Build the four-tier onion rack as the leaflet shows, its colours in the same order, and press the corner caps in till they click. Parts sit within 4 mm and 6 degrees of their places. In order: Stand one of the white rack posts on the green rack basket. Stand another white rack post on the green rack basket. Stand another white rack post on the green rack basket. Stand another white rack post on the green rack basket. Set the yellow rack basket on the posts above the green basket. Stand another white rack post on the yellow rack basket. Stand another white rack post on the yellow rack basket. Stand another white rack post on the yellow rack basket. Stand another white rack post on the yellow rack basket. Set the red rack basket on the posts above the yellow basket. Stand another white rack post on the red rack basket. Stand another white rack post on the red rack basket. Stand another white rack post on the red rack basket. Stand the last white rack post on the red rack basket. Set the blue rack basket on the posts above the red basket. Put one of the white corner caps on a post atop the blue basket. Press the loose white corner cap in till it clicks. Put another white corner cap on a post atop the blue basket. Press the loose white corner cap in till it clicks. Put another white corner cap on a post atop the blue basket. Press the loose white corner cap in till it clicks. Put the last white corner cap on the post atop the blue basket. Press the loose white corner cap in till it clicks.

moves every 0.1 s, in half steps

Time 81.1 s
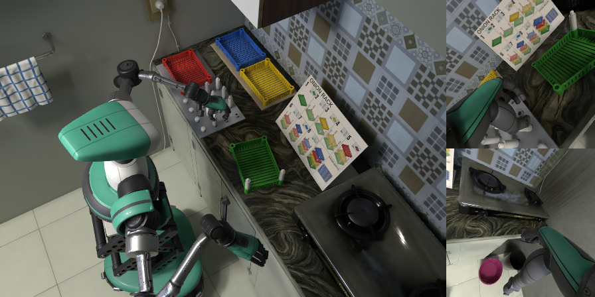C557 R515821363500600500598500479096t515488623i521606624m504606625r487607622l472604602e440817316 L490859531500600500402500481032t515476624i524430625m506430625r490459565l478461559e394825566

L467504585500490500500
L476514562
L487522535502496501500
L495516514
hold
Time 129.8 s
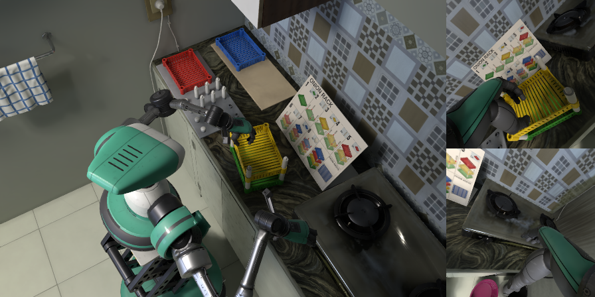C557 R555821375500600500600500509096t515488623i521606624m504606625r487607622l472604602e498817307 L517835480504600499404503473032t515476624i524430625m506429625r490459566l479461559e434826524

L481524607500484500500
L483526608500484503500l500500501
L483524608500484503500
L481524607502484501500
L481524607502484501500e441500517
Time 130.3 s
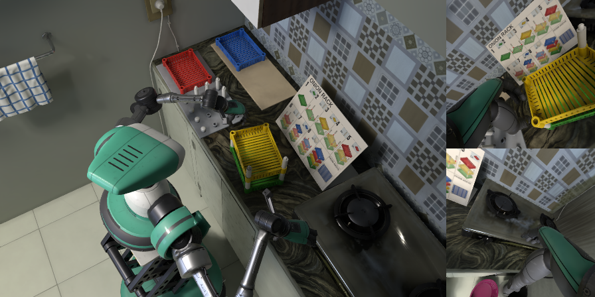C557 R555821375500600500600500509096t515488623i521606624m504606625r487607622l472604602e498817307 L511843511503600499409502458032t515476624i524430625m506429625r490460566l479461560e417830530

L481524607502484501500e446496514
L481524607500484500500
L481524607500484500500
L481526607499484502500
L481524607502484501500
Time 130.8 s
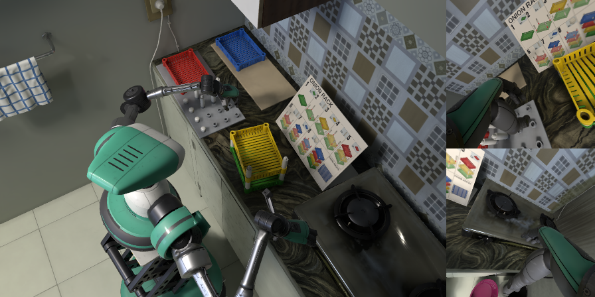C557 R555821375500600500600500509096t515488623i521606624m504606625r487607622l472604602e498817307 L506849539502600499416501445032t515476624i524430625m506429625r490460566l479461560e405830533

L481524607502484501500
L482524605502484501500
L481524607502482501500
L481524607502482501500e496494502
L482524605500484500500
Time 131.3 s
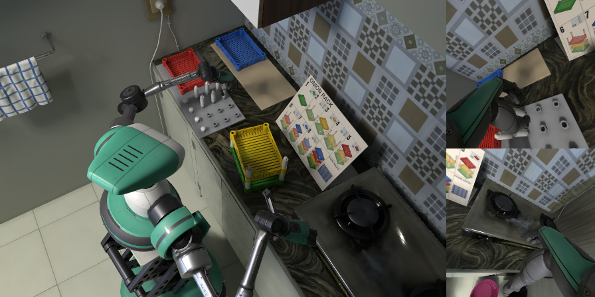C557 R555821375500600500600500509096t515488623i521606624m504606625r487607622l472604602e498818307 L500856567500600500426500433032t515476624i524430625m506429625r490460566l479461560e401830533

L485522602500486500500
L486522593502486501500
L490526566502490501500
L495528535
L499520512501498498500
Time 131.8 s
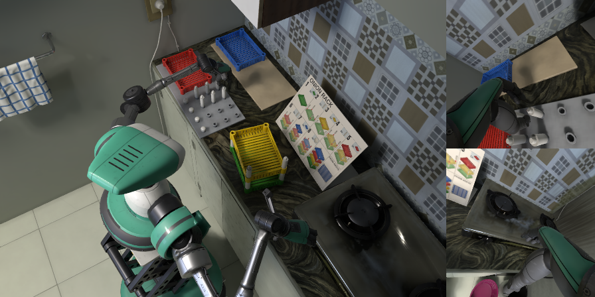C557 R555821375500600500600500509096t515488623i521606624m504606625r487607622l472604602e498818307 L497863585500600499432499427032t515476624i524430625m506429625r490460566l479461560e405830533

hold
hold
L500498500
L500502500
L500514500
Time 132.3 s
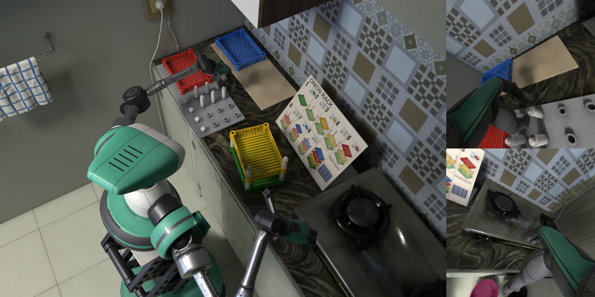C557 R555821375500600500600500509096t515488623i521606624m504606625r487607622l472604602e498818307 L497864585500600500432500427032t515476624i524430625m506429625r490460566l479461560e404831533

L500528500t500498500i500502500m500502500
L500544500t500496500l500500499
L500550500t500498500l501500500
L500544500t500494500i500506500m500506500
L500532500t500496500i500505500m500510500
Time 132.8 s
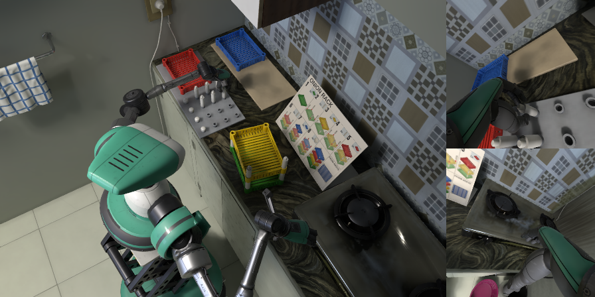C557 R555821375500600500600500509096t515488623i521606624m504606625r487607622l472604602e498818307 L497874585500600500432500427023t515472624i524434625m506434625r490460566l479461560e404834532

L498518499i500505500m500505500
Lt500497500i500505500m500505500
Lt500497500i500505500
Lt500499500i500502500
Lt500495499i499502499m500502499l500500499
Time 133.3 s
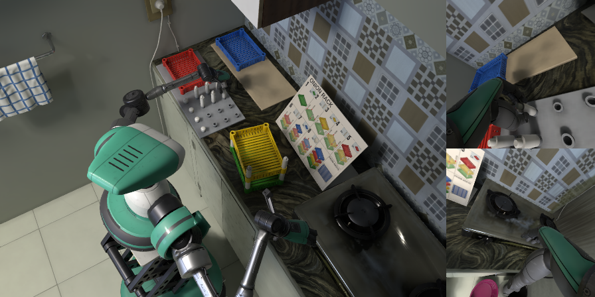C557 R555821375500600500600500509096t515488623i521606624m504606625r487607622l472604602e498818307 L497876585500600500432500427016t515470625i524439626m506440626r490460566l479461560e403835531

L500496500t501488496i499505498m500504497r500500497l500500498
L500478500t502483494i498507497m500507496l500500497
L501456498r500500497
L510434485500502500500t501484495i498509497m500508497r500500497l501500497e508474506
L521426466500504500500t501485495r500500497
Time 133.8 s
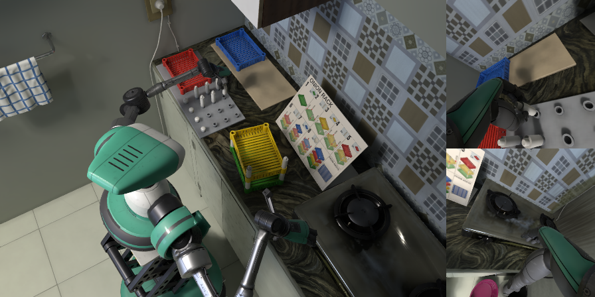C557 R555820375500600500600500509096t515488623i521606624m504606625r487607622l472604602e498818307 L498866583500600500431500427013t515467624i523438625m507440625r490460562l479461556e404832532

L537434443500508500500r500500497l501499498
L550452425500512503500r500500497l500500498
L557462418499514502500
L559464417500514500500r500499498l500500498
L557466415500514500500
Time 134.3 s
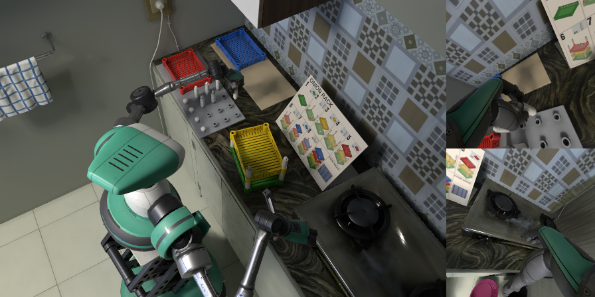C557 R555821375500600500600500509096t515488623i521606624m504606625r487607622l472604602e498817307 L512854564500600500424500435013t515467624i523439625m507440625r491460558l479460553e412830532

L557466415500514500500
L557466415500514500500r499499499l500499499e550484488
L557464415500514500500
L557464415500512500500
L557466415498512499500r500499499l500499499
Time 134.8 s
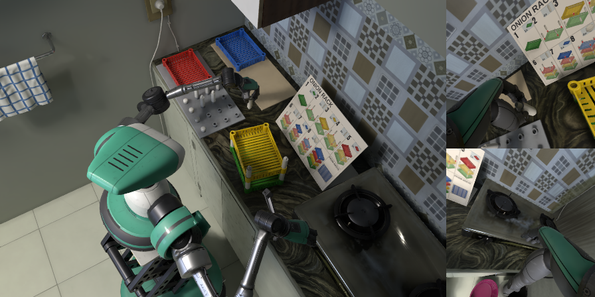C557 R555821375500600500600500509096t515488623i521606624m504606625r487607622l472604602e498817307 L528845542500600500417500445013t515467624i523439625m507440625r490459557l479459552e426826528

L557466415498514499500
L556466417500514500500
L554468420500514500500r500499499
L550476425500512500500
L537496448500508500500
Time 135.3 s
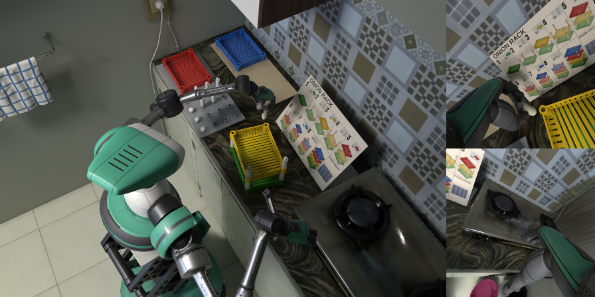C557 R555821375500600500600500509096t515488623i521606624m504606625r487607622l472604602e498817307 L541838523500600500411500455013t515467624i523439625m507440625r490458556l478459551e441822520

L520514472e514498490
L506516492
L501506498
hold
hold
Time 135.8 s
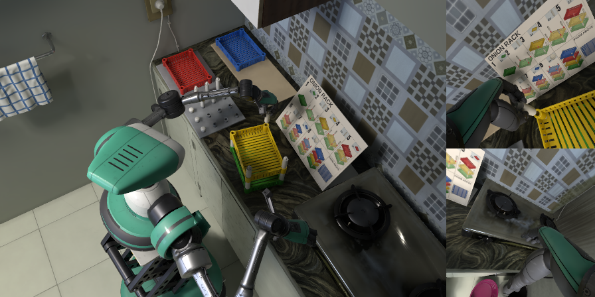C557 R555821375500600500600500509096t515488623i521606624m504606625r487607622l472604602e498817307 L544840519500600500410500456013t515467624i523439625m507440625r490458556l478459551e443822519

L497510500500500497500
L496520502499500494500
L498520503
L499516502
L500514500
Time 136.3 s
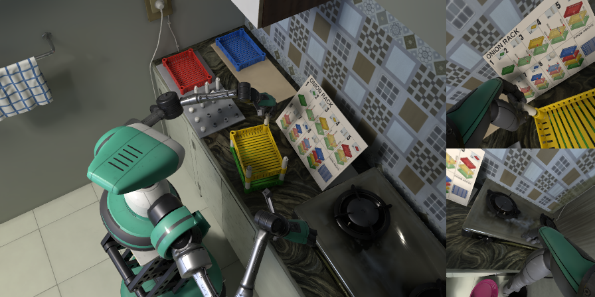C557 R555821375500600500600500509096t515488623i521606624m504606625r487607622l472604602e498817307 L544845519502600500410502456013t515467624i523439625m507440625r490458556l478459551e441825520

L501514498
L501514498
L500514500
hold
hold
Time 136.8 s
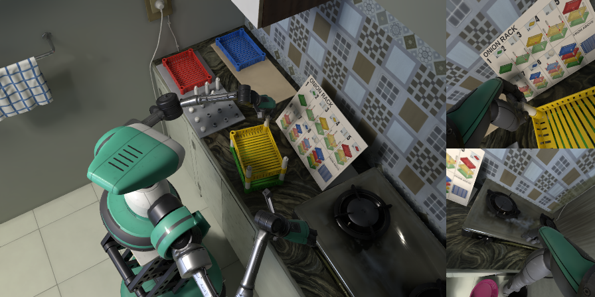C557 R555821375500600500600500509096t515488623i521606624m504606625r487607622l472604602e498817307 L544847519502600500410502456013t515467624i523439625m507440625r490458556l478459551e441827520

hold
Lt500492498i500505499m499504499
Lt501500500i500501500m500501500
Lt500501500i500499500m500499500
Lt500502500i499498500m501498500
L498502499t500502500i499497500m500497500
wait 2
Lm500497500r500500503l500500502
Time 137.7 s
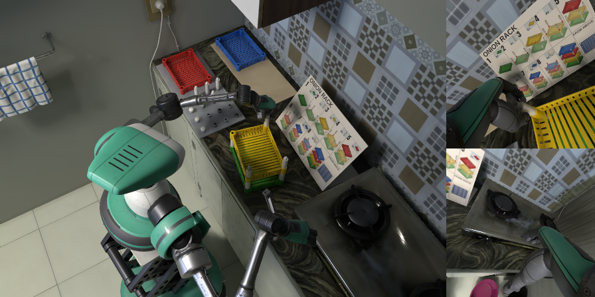C557 R555821375500600500600500509096t515488623i521606624m504606625r487607622l472604602e498817307 L544848519502600500410502456019t515471624i523435626m507437625r490458556l478459551e441827520

L500486500t500505500i501495500m500493500r500501504l500501503
L500466500r500502507l501502506
L493442507t500505500
L480426518500498500500i500498500r500500504l500500503
L461436538500494500500r500500502l500500502
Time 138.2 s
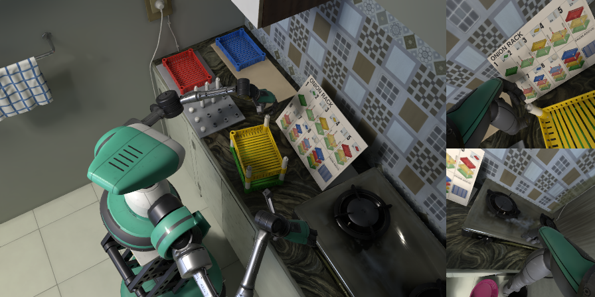C557 R555821375500600500600500509096t515488623i521606624m504606625r487607622l472604602e498817307 L542837521502600500411502455031t515476624i524430626m507430625r490459563l479460557e441822521

L440472561499490502500r500500502l500500502
L427510576499486502500r500500502e434510539
L425530579499486502500r500500502e424518539
L424538576500486500500l500500501e423520534
L425542575500486503500
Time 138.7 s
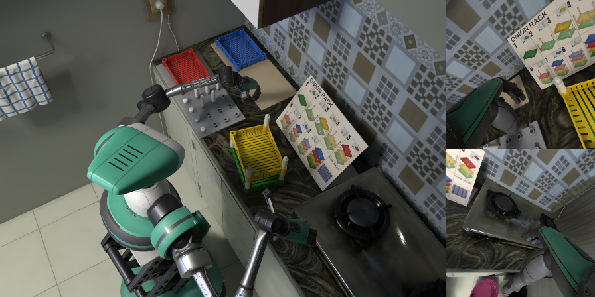C557 R555821375500600500600500509096t515488623i521606624m504606625r487607622l472604602e498818307 L524839539502600499416501445031t515476624i524430626m507430625r490459566l479461559e425825529

L427538573500484503500
L427540573499484502500
L427540576500486500500
L426540578500486500500
L425540575500486503500
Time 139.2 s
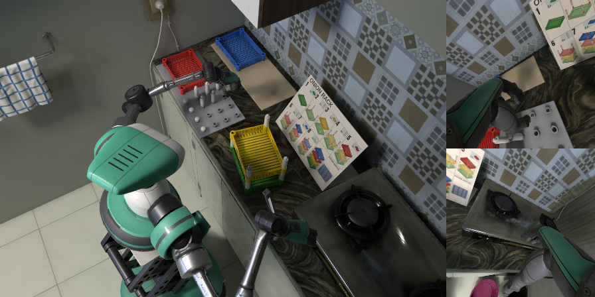C557 R555821375500600500600500509096t515488623i521606624m504606625r487607622l472604602e498817307 L504849558501600500424501435031t515476624i524430626m507430625r490459566l478461560e405829533

L427540573500486503500
L429540573500486500500e437494502
L431538571500486500500
L443536557500488503500
L466536535
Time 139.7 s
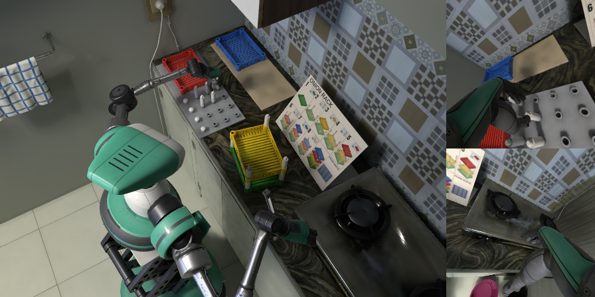C557 R555821375500600500600500509096t515488623i521606624m504606625r487607622l472604602e498818307 L486859576500600500433500426031t515476624i524430626m507430625r490459566l478461560e390828533

L484528516500496500500
L495514507
hold
hold
hold
hold
